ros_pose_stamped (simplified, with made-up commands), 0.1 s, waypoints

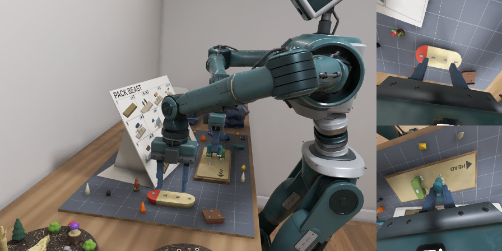R 330 92 86, 0 -1 -100, 2 100 -1, 18. L 420 362 62, 0 0 -100, -100 0 0, 53. Base. Camera 284 1174 461, 12 -95 -28, -99 -15 7
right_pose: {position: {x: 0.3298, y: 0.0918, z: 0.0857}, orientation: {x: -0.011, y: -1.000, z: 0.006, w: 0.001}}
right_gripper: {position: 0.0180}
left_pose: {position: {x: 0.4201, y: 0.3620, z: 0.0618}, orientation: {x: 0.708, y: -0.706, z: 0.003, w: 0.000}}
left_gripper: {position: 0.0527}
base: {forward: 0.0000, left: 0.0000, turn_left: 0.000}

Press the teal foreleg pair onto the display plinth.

right_pose: {position: {x: 0.3289, y: 0.0954, z: 0.0749}, orientation: {x: 0.000, y: -1.000, z: 0.002, w: 0.001}}
right_gripper: {position: 0.0000}
left_pose: {position: {x: 0.4203, y: 0.3615, z: 0.0621}, orientation: {x: 0.708, y: -0.706, z: 0.003, w: 0.000}}
base: {forward: 0.0005, left: 0.0002, turn_left: 0.000}
